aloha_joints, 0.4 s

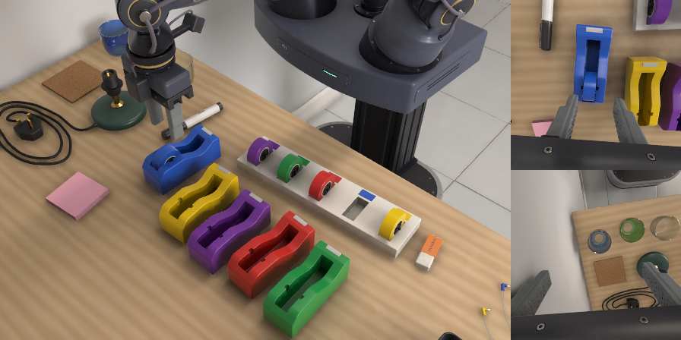R joints -8 8 -14 80 -18 91 -6, 419 -344 308, 0 0 -100, 0 100 0, 110. L joints -15 52 6 61 -25 76 29, 587 68 130, 0 1 -100, -3 100 1, 42. Torso joints 441. Camera 929 686 743, -44 -52 -73, -74 67 -3
[-0.266, 0.907, 0.109, 1.064, -0.433, 1.323, 0.508, 0.38, -0.138, 0.139, -0.237, 1.390, -0.317, 1.581, -0.106, 1.00, 0.441]

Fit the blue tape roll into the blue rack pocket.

[-0.270, 0.954, 0.105, 1.039, -0.436, 1.297, 0.514, 0.38, -0.138, 0.139, -0.237, 1.389, -0.316, 1.582, -0.106, 1.00, 0.441]
